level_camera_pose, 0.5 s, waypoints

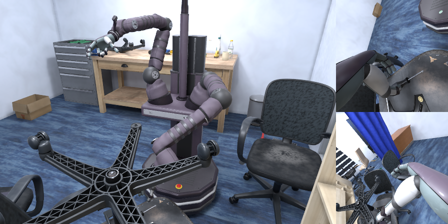R -318 179 1102, 23 47 -85, -97 16 -17, 114, tips 15 -25 137, 24 109 141, 6 109 141, -9 32 70, -22 31 63. L -112 786 783, -20 93 -31, 69 -9 -72, 42, tips 15 -14 140, 24 -70 140, 7 -71 140, -9 -32 70, -22 -32 63. Camera 1370, 0 41 91, 100 0 0
R421545525523547415403516483114t500500500i500500500m500500500r500500500l500500500 L472697446480593469569491428042t500500500i500500500m500500500r500500500l500500500

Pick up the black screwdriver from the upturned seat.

Rl499499500 L469702446479592466561485422042
